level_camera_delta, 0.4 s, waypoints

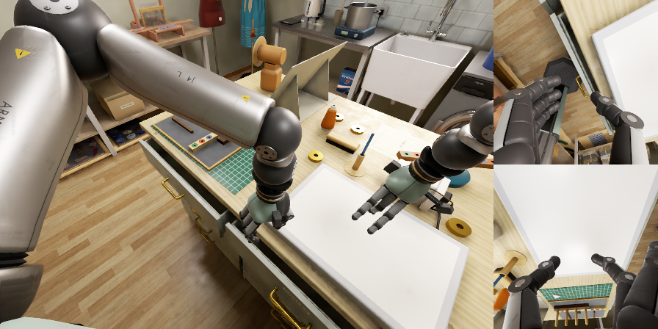R 362 496 333, -15 98 15, -73 0 -69, 48, tips 0 -34 145, 23 103 129, 0 32 147, -23 103 129. L 47 499 258, 0 100 0, 97 0 24, 46, tips 0 33 145, 23 -31 147, 0 -31 146, -23 -31 146. Base. Head 8 46. Camera 672, 0 72 69, 100 0 0

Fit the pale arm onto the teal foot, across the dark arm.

R500500500500500500499t500500500i500501499m500500500r500501499 L500500500500500500501t500500500i500499500m500500500r500500500 B583601476
